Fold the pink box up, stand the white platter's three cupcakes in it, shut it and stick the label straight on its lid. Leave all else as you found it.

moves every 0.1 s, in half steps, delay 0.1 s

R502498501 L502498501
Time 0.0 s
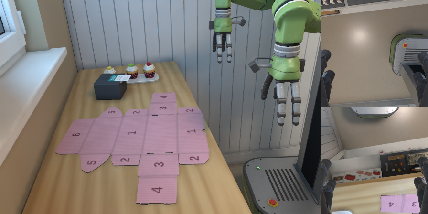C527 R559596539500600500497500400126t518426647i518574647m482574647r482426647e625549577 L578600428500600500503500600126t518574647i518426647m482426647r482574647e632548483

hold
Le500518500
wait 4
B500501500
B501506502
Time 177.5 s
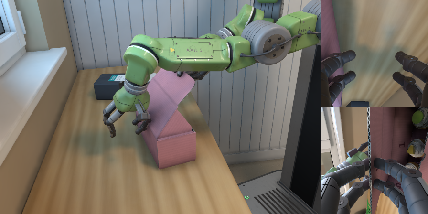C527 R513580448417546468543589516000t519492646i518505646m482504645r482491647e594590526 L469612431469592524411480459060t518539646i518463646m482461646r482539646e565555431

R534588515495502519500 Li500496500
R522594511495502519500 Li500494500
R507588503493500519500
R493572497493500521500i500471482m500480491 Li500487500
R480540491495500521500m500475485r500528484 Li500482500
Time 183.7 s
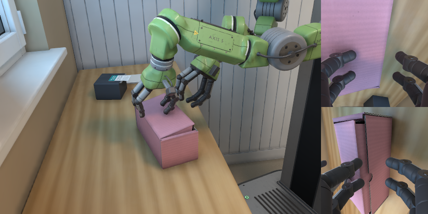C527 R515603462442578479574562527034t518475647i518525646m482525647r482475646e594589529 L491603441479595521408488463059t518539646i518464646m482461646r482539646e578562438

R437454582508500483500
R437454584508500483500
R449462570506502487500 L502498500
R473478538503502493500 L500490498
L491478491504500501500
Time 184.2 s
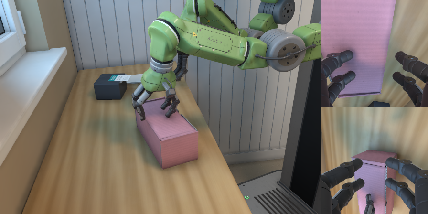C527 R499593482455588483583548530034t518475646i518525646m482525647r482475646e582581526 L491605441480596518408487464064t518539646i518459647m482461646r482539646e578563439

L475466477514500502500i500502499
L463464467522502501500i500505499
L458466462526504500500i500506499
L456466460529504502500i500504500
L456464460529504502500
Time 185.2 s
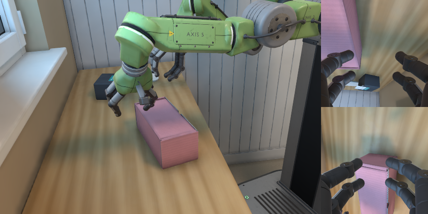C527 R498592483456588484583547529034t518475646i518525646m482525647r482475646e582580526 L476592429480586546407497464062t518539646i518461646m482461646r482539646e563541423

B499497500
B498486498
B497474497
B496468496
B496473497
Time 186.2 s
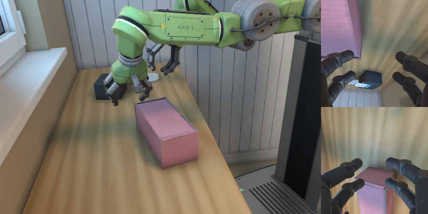C527 R496592497455588484583547529034t518475646i518525646m482525647r482475646e579580538 L473592443480587546406497465062t518539646i518461646m482461646r482539646e560542435

hold
hold
hold
hold
hold
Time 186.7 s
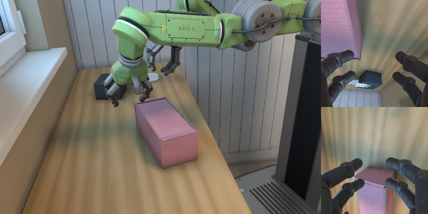C527 R495592497455588484583547528034t518475646i518525646m482525647r482475646e579580538 L473592444480587546406497465062t518539646i518461646m482461646r482539646e560542436

R498502502498504502500m500499500
R473518534492522513500t500502500i500499500r500501500
R444534569486540526500t500507498i500489497m500488497r500511497
R433538591487546536500t500501500i500498500m500498500r500502500
R434532599490542542500t500503500i500495499m500494499r500505499
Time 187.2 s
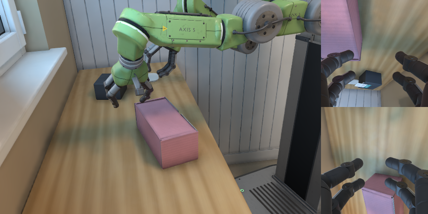C527 R490596503446583487582555514030t518477646i518523646m482523646r482477646e582584541 L473592442480586546406497465062t518539646i518461646m482461646r482539646e560542435

R443524604497534549500t500512496i500484494m500483493r500517494
R453518606504530554500t500501500i500498500m500498500r500502500
R465518604510524555500t500508498i500489497m500490497r500511497
R474526593514516554500t500493503i500510504m500511504r500489504
R479542560513508543500m500509503
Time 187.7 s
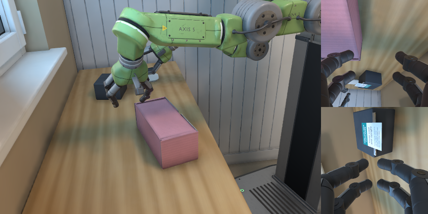C527 R474602529416554506554584492013t518483645i518513644m482512644r482488644e596594549 L473592443480587546406497465062t518539646i518461646m482461646r482539646e560542435

R482552527508504527500t500494502r500490503
R487536506504502514500
R496514501501500506500
hold
hold
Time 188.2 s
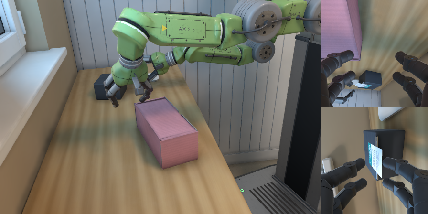C527 R469610537407534512534594496025t518479646i518520646m482520647r482479647e602597550 L473592443480587546406497465062t518539646i518461646m482461646r482539646e560542435

R489514506501498506500t500503500i500498500m500497500r500503500
R473530508502498514500t500505500i500496500m500495500r500505500
R467530507502498516500t500502500i500498500m500498500r500502500
R470518503502498512500t500507498i500490497m500489497r500510497
R482506503501498508500t500501500i500499500m500499500r500502500
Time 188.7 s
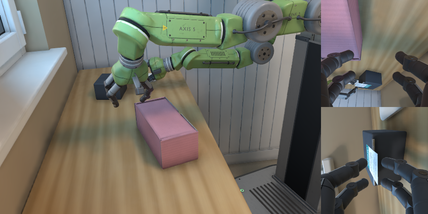C527 R465614539404527511527596497019t518483646i518518646m482517647r482482647e600598550 L473592443480587546406497465062t518539646i518461646m482461646r482539646e560542435

Rt500505499i500493498m500493498r500507498
R502498500t500509497i500487496m500487495r500513495
Rt500499501i500502501m500503501r500498501
Rm500506502
Rm500510503r500490503
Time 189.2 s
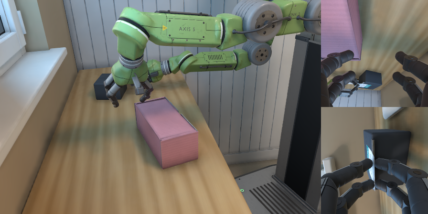C527 R462615539403524510524597498001t518491644i518507643m482507644r482492643e599599549 L473592443480587546406497465062t518539646i518461646m482461646r482539646e560542436

Rm500505501r500495501
R500498502
hold
hold
Rm500499500
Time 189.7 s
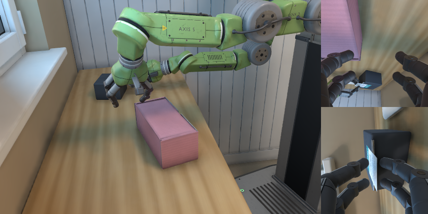C527 R462615539403524510524597498015t518484647i518516646m482517646r482484646e598599549 L473592443480587546406497465062t518539646i518461646m482461646r482539646e560542435

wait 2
Rt500506499i500496500m500495500r500504500
hold
Rt500505500i500496500m500495500r500504500
Rt500504500i500496500m500495500r500504500
Rt500504500i500496500m500495500r500504500
Rt500505500i500496500m500495500r500504500
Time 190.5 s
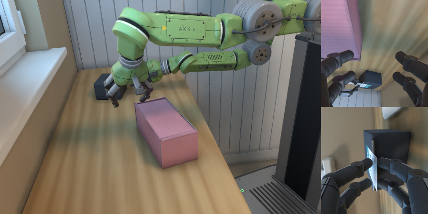C527 R462615539403524510524597498004t518491646i518511646m482510647r482488646e598599549 L473592443480587546406497465062t518539646i518461646m482461646r482539646e560542435

Rt500504500i500496500m500495500r500505500
Ri500495500r500505500
Rt500501500i500499500m500499500r500501500
Rt500504498i500495498m500494497r500504498
Rt500507497i500492496m500491495r500507496
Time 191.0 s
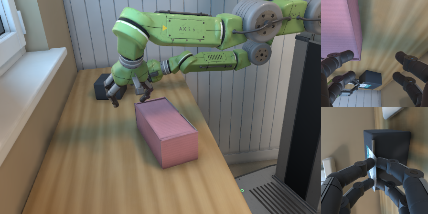C527 R462615539403524510524597498000t518494647i518508647m482507647r482492647e598599549 L473592443480587546406497465062t518539646i518461646m482461646r482539646e560542435

hold
Rt500506497i500493497
hold
hold
R502486502499502496500 Lt500506500i500495500m500494500r500506500
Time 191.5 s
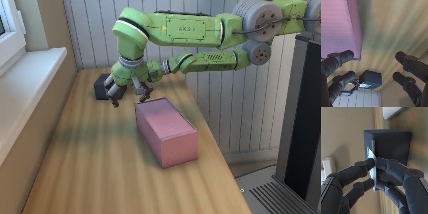C527 R462615539403524510524597498000t518495646i518507646m482506646r482493646e598599549 L473592443480587546406497465062t518539646i518461646m482461646r482539646e560542435

R504474501498502490500 Lt500511500i500489500m500489500r500512500
R506460501498500488500 Lt500511500m500489500
R510450498498498490500
R514436496499498492500 Lr500503500
R517430489499496492500m500494498
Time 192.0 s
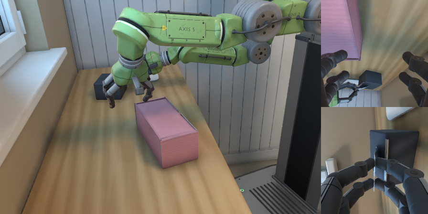C527 R463607539406531510531595497000t518495646i518507646m482505646r482493646e598597549 L473592443480587546406497465084t518550646i518451647m482450646r482550646e560542435

R523434464500486490500
R529444437502476488500
R533456412504466485500
R535464400504460485500
R537470395504456483500
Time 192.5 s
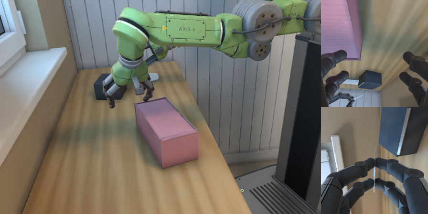C527 R471592521410542490542591507000t518495646i518507646m482505646r482493646e596593549 L473592443480587546406497465084t518550646i518450646m482450646r482550646e560542435

R537472395504456483500
R534472394504456483500
R534474394504458485500
R537478395502466486500
R539488397500476488500 L506498497
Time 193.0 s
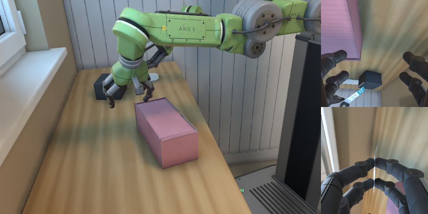C527 R479586496424554464547584526000t518495646i518507646m482505646r482493646e590590546 L473592443480587546406497465084t518550646i518450646m482450646r482550646e560542435

R541496399 L512498474500498500500
R544508404501500496500 L520498448500496500500
R546510406500508498500 L524496434
R547514408500510500500 L525496438500496500500
R544514414500510500500 L516496461
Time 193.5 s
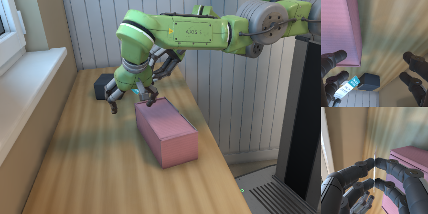C527 R490587471428558461551582527000t518495646i518507646m482505646r482493646e587588540 L476592432479587546407497463084t518550646i518450646m482450646r482550646e561542431

R541516423500510500500 L508500487
R538516431498510500500
R535518440498510500500
R536518442500508500500
R534516446500508500500
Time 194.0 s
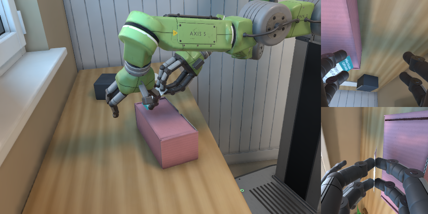C527 R500592452424557469553582522000t518495646i518507646m482505646r482493646e586587532 L477592429479587545407497462085t518550646i518450646m482450646r482550646e562542429

R521508466
R508502489
hold
hold
hold
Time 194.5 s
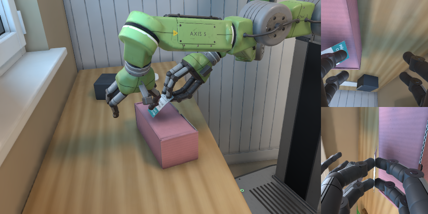C527 R503594446423557471553582521000t518495646i518507646m482505646r482493646e586587527 L477592429479587545407497462085t518550646i518450646m482450646r482550646e562542429

hold
hold
L503496504
hold
L503498504
hold
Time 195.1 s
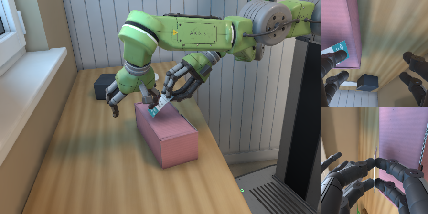C527 R503594446424557471553582521000t518495646i518507646m482505646r482493646e586587527 L477592429479587545407497462085t518550646i518450646m482450646r482550646e562542429

L502498502
R502508502502498502500 L502502510
R501524504504496501500 L500512528
R501536504506496501500 L500520542
R501534504 L501522544500500502500
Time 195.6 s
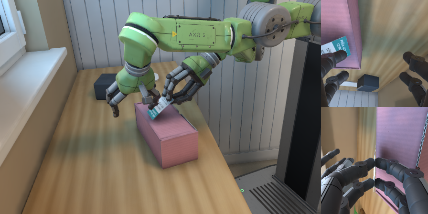C527 R503598446424558471552582524000t518495646i518507646m482505646r482493646e586588528 L477595433479587545407497462085t518550646i518450646m482450646r482550646e563545431

R503524504 L502522538
L502526526
L504526514
L505528507
L507526503
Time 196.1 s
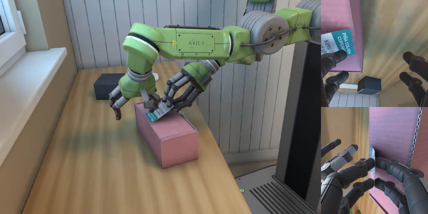C527 R503601446424558471552582525000t518495646i518507646m482505646r482493646e587588529 L477601439478586545407497462085t518550646i518450646m482450646r482550646e564549434

L507526503
L505520503
Ri500492496 L504510501
hold
Li500501501
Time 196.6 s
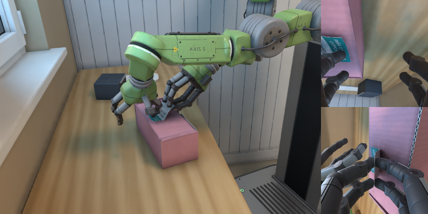C527 R503601446424558471552582525000t518495646i518507646m482505646r482493646e587588529 L477605439479586546407497462086t518550646i518449646m482450646r482550646e564551435

hold
Rt500503499i500496499m500497499r500503499
Rt500501500i500500501m500500501r500501500
R500498500t500499500i500501500m500501500r500499500
Rt500498500i500502500m500502500r500498500 Li500502501
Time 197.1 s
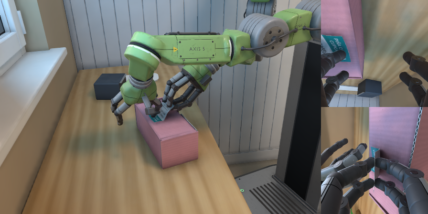C527 R503601446424558471552582525000t518494647i518508647m482506647r482492646e587588529 L477605439479586546408497462086t518550646i518449646m482450646r482550646e564551435

Rt500498499i500502499m500503499r500497499
Rt500497500i500503500m500504500r500497500
Rt500491500i500508500m500511500r500491500
Rt500486500i500514500m500518500r500486501 Li500502501
Rt500482500i500517500m500525499r500482501 Li500502501
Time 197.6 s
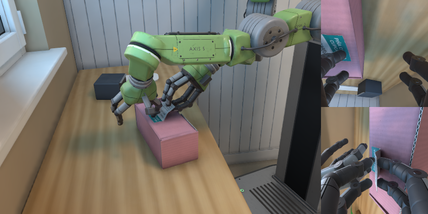C527 R503601446424558471552582525009t518487647i518513646m482512646r482486646e587588529 L477605439479586546408497462086t518550646i518449646m482450646r482550646e564551435

Rt500487500i500512500m500523499r500488500 Li500502502
Ri500507500m500517499
Rm500510499r500498500
Rm500505500
Rm500502500
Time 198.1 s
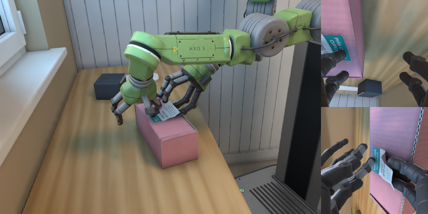C527 R503601446424558471552582525039t518472647i518528646m482535645r482472646e587588529 L477604439479586546407497462086t518550646i518449647m482450646r482550646e564551434

R500500502m500501501
Rm500499501
Rm500498502 Li500503500
R500498500m500497502
Rm500496501 L502510502
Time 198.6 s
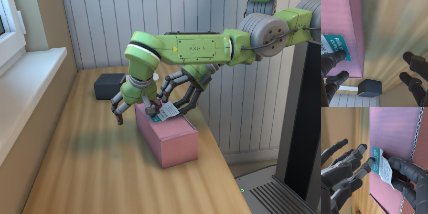C527 R503601446424558471552582525039t518472647i518528646m482534646r482472647e587588529 L477604439479586546407497462085t518550646i518449647m482450646r482550646e564551434

R498498498m500495501
hold
R500498500m500496500
hold
R500498500m500498499
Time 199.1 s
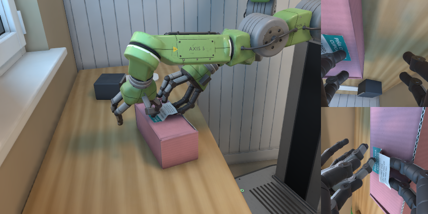C527 R503601446424558471552582525039t518472647i518528646m482529647r482472647e586588528 L477605439479586546407498462086t518550646i518449647m482450646r482550646e564551434

Rm500498499
R500498500
hold
hold
Rm500501500
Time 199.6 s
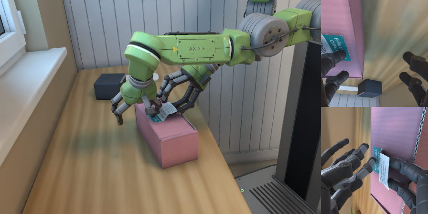C527 R503601446424558471552582525039t518472647i518528646m482526646r482472647e586588528 L477605439479586546407498462086t518550646i518449647m482450646r482550646e564551434

R502500502502500498500e498504498
R509500505503500491500e495500495
R513498506504500487500m500501500e493494493
R515496506506500485500e492490489 Li500504500
R519498505506500483500
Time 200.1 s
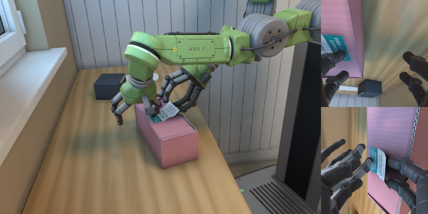C527 R504601447427563472557578527039t518472647i518528646m482528647r482472647e586588527 L477605439479586546407498462087t518550646i518448646m482450646r482550646e564551434

R521498507506500483500 Li500506501
R521498507507500483500m500501500 Li500509501
R521498505507498483500 Li500511502
R517498504504498485500 Li500513502
Rm500503500 Li500514502
